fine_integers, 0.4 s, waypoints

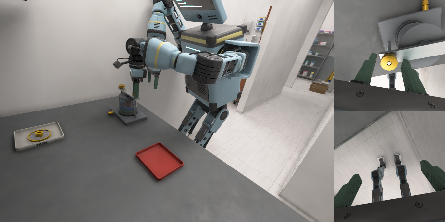R 359 -71 118, 0 0 -100, 0 -100 0, 110. L 537 164 160, 0 0 -100, -17 -99 0, 46. Base. Camera 748 882 461, -43 -78 -46, -90 42 12
35877,-7124,11778,-31412,3,-6,11000,53714,16357,15961,-31270,2647,4,4606,0,0,0

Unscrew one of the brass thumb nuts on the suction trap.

35848,-7119,11815,-31413,6,-8,11000,53709,16339,15890,-26512,16703,61,4605,0,1,0
